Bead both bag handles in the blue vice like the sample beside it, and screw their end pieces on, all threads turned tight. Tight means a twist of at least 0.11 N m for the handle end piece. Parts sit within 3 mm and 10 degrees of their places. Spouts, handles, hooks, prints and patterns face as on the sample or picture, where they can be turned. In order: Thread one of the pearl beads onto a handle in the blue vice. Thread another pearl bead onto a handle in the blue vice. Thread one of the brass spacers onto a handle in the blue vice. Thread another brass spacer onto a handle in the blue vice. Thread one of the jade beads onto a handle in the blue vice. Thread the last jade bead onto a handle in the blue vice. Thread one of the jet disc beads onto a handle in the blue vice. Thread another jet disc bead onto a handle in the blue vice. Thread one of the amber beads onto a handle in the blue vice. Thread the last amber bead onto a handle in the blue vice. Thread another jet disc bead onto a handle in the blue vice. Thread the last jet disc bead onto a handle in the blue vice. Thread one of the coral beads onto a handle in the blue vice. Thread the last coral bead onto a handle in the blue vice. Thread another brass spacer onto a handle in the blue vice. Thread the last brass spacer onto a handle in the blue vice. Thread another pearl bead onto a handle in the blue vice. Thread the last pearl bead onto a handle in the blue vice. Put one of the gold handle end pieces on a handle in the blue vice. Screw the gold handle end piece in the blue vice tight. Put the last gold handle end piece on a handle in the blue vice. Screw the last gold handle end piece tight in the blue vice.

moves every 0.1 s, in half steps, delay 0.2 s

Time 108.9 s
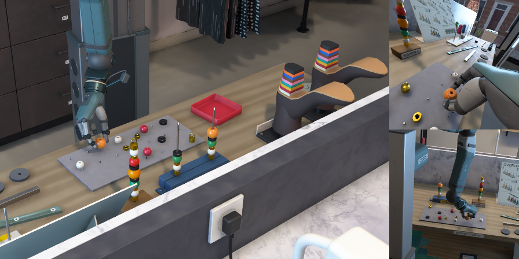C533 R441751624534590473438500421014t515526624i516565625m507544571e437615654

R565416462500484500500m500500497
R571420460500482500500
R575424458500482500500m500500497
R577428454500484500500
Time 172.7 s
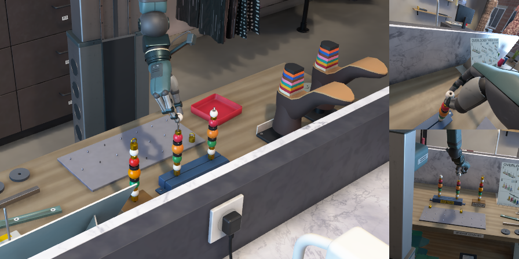C533 R493712593542590488472500404006t515531624i516561625m507544563e468584660

R500526500
R500522500t501509498i501491497
R500514500t500503499i500497499
Rt500499500i500501500
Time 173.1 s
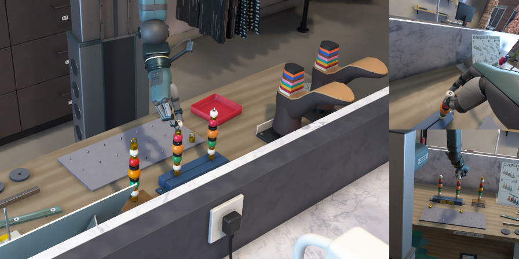C533 R493717593542590488472500404007t516531624i516561625m507545562e468589658

Rt500497500i500503500
R500500500t500495500i500505500
Rt500494500i500508500m500499505
Rt500497500i500506500m500499506
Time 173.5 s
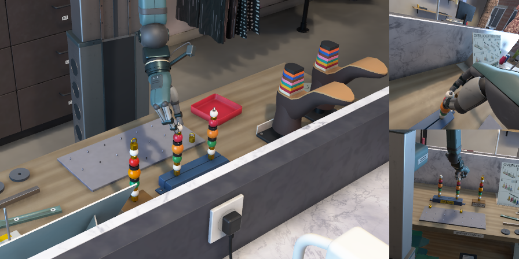C533 R493719593542590488472500404011t516528624i516563625m507545562e468591658

R498500500i500503500m500500507
R488500504m500500506
R478500509500502500500m500500506
R467504519500504502500t500504500i500496499m500500503
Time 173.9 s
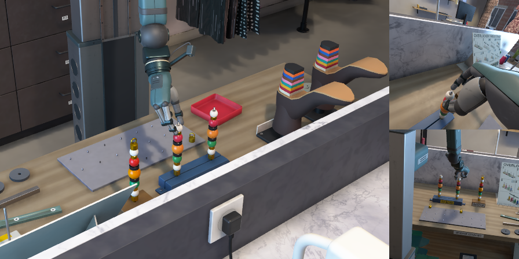C533 R493719593542590488472500404018t516524624i516570625m507544569e468591658

R463512531500500506500t500502501i500497500m500500502
R479526549502490512500t500503500i500496500
R500540568502480516500t499500500i499500500
R520550579501470522500
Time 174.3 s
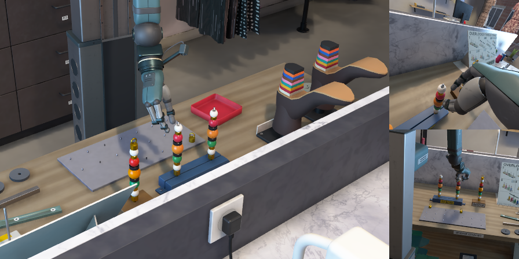C533 R486721598539591488472499404014t516527624i516567625m507544574e466590657

R532552581499460526500
R540554581499454528500
R546554581499452528500
R548556581499452526500
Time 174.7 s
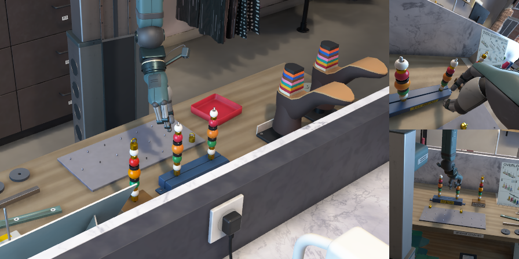C533 R490732615525597496497496400014t515527624i515567625m507544574e472596658

R546554579499454524500
R540550575499458520500
R534542565500466516500
R523530549500478510500
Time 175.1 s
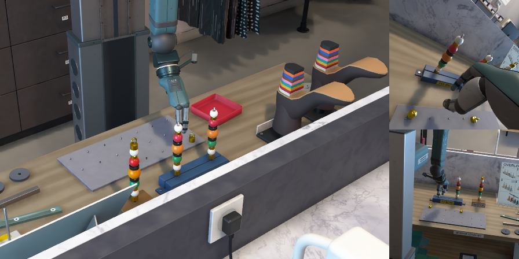C533 R498743632506600500531498405014t515527624i515567625m507544574e482604660

R513518530500488504500
R508508514
hold
R502500502500500500500
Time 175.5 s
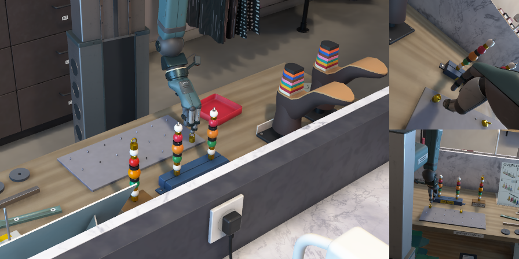C533 R502749641500600500545500411014t515527624i515567625m507544574e487608662

hold
R500502500
R502510502
R506520502500498500500
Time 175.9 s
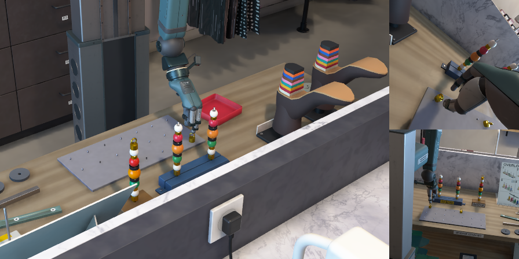C533 R502749642500600500545500411014t515527624i515567625m507544574e487609662

R510532502
R510542504500498500500t500504500i500496500
R506538504500498500500
R502526502t500504500i500496500
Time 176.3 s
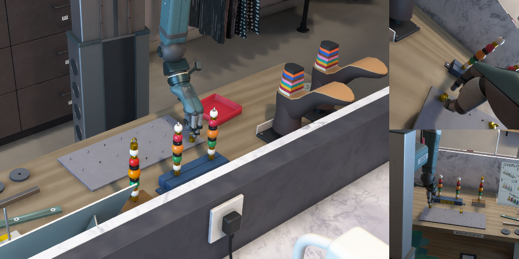C533 R504756642500600500547500412013t515527624i515566625m507544574e488615663

R500512500t500504500i500496500
Ri500496500
Rt500501500i500496500
Rt500502499i500498499
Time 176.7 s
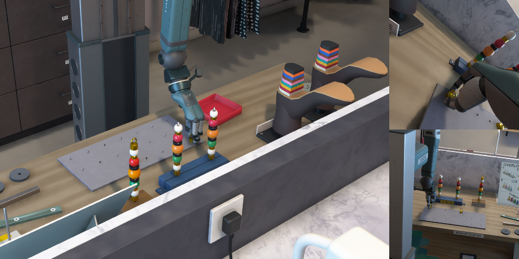C533 R504759642500600500547500412006t515532624i515562625m507544574e488619663

Rt501504499i501497499m500500497
R500500500498492504500t501506499i501496499
R502502502494484510500m500500497
R504502502490472516500t500504499i500496499m500500497
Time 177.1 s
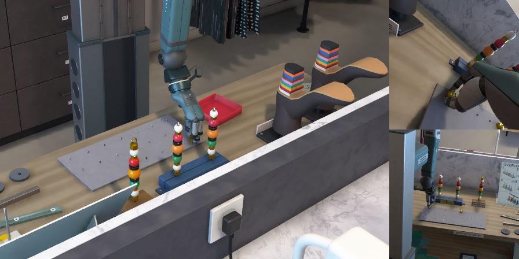C533 R504759642499600499549500413006t515532624i516561625m507544572e488619663

R504502504483462522500
R504502506479456523500
R504502508477456523500
R502502508475456523500
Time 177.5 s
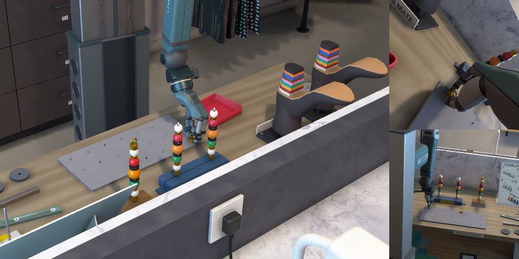C533 R504760643487598486569499428005t515532624i515561625m507544569e490619665

R502504508471458521500
R502504508467460519500
R500504510465462519500
R500504508462464517500
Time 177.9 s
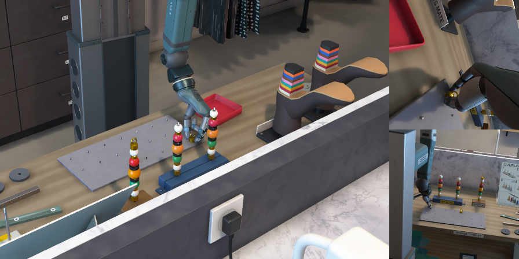C533 R504760643480590461588500453005t515532624i515561625m507544569e493623666

R500506508462468515500
R500504506468478511500
R498504504478486505500t500503499i500497499m500500499
R500502502488494502500t500501500i500499500
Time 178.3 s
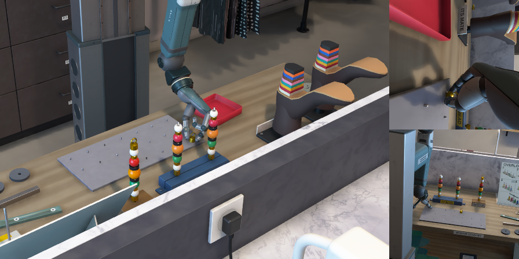C533 R504760644483574435597500474005t515533624i515561625m507544569e494632669

R500500500t500499500i500501500m500500501
Rt500496500i500503500m500500501
R500498500500500500500t500495500i500505500
hold
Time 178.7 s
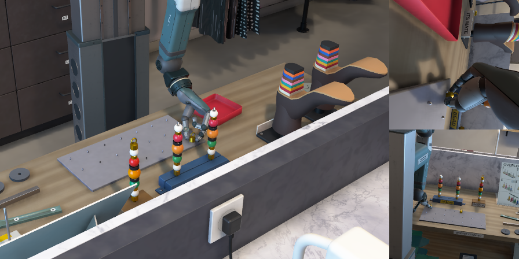C533 R504760644484570430597500477007t515531624i515562625m507544570e494634670

Rm500500502
hold
Rm499500502
Rm499500502
hold
Rm500500502
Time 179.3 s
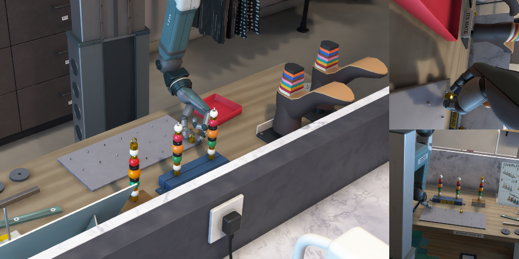C533 R504760644484570430597500477013t515527624i515567626m506544573e494634670

hold
R500500498t501505500i500495500
R498500492
R498500488500502500500t500504500i500494500
Rt500504500i500494500
R500500496t500499500i500498500
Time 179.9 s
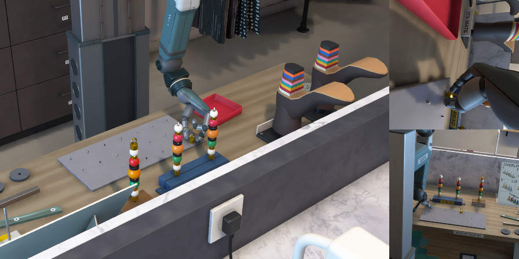C533 R504760643483570430597500477007t515531624i516562626m506544574e493634669

Rt501503499i501496498
Rt501508498i502492497m500500497
R500498500t501509497
R500486500t501509498i501493498m500500497
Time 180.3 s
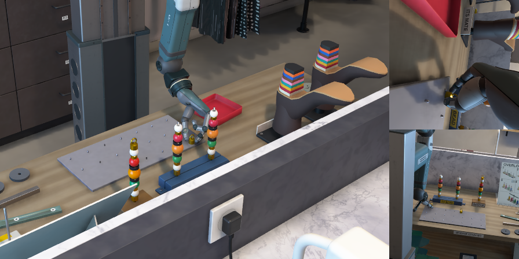C533 R504760642483570430597500476005t516532624i516559625m506544573e493633669

R500472500i500492498m500500497
R502446492t500506498i500494498m500500497
R506422482t499504499i500496499m500500497
R513406470t500504499i501495499m500500497
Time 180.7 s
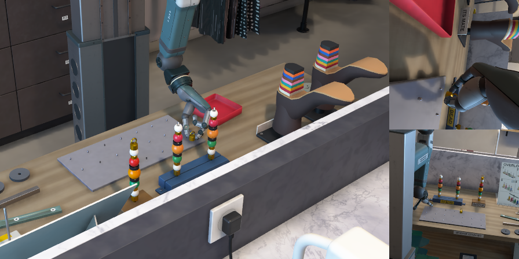C533 R504756642483570430597500476004t516533624i516559625m506544570e493631669

R517402460500502500500t500506498i501494498m500500497
R519400455t501508498i501493498m500500497
R521402449t501509498i501492497m500500497
R524406443500502500500t501510497i501491497m500501498
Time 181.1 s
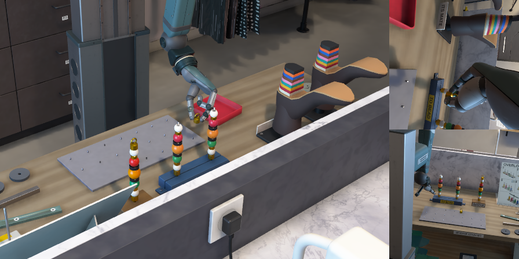C533 R508733634483570430597500475004t515533624i516559625m506544565e494606666

R526412439t501510497i502489496m500501498
R528424437500502500500t501509497i502491497
R528440437t501505499i501495499
R521466451t500503499i500496499m500499501
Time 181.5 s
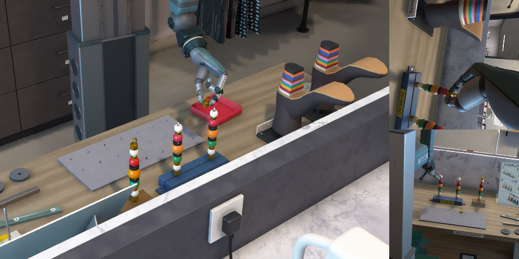C533 R514714622482570431597500474004t515533624i516559625m506545563e491587669

R515486466m500499502
R508496482500500500500m500499502
Rm500500502
Rt501505499
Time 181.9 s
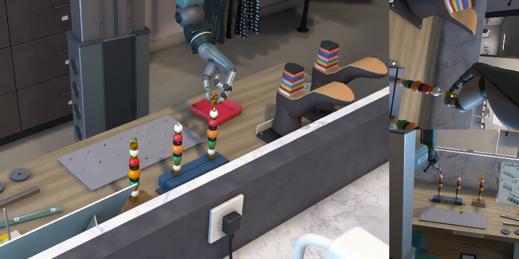C533 R517710614481570431596500474005t515533624i516560625m506544564e490583669

hold
hold
hold
R500508502
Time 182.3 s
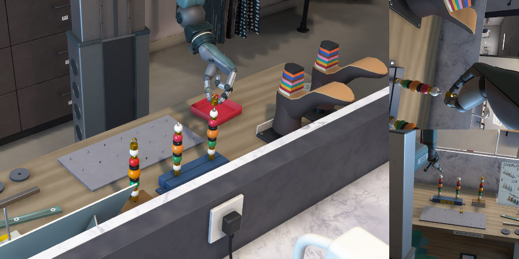C533 R517710614481570431596500474004t516533624i516560626m506544566e490583669

R500514504
R502516504
R502516502
R500516500
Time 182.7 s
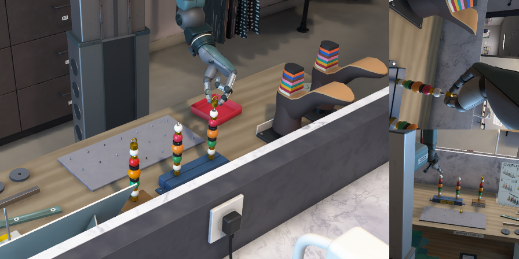C533 R517712614481570431597500474004t516533624i516560626m506544566e491586669

R500514500
R500510500
Rt499506498i501494498
R500502498508504498500t500508498i501493498m500500499
